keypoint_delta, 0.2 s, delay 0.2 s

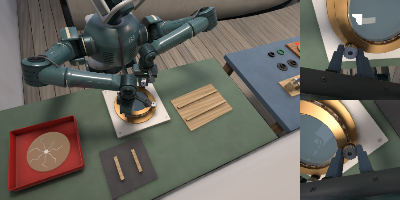R -21 711 382, 0 100 0, -13 0 -99, 27. L 48 711 552, 0 100 1, -100 0 -9, 26. Base. Camera 1652, 10 84 53, 99 -11 0

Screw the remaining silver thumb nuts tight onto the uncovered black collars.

R501500499528500470470500529 L500500497522500531475500466 B500500500
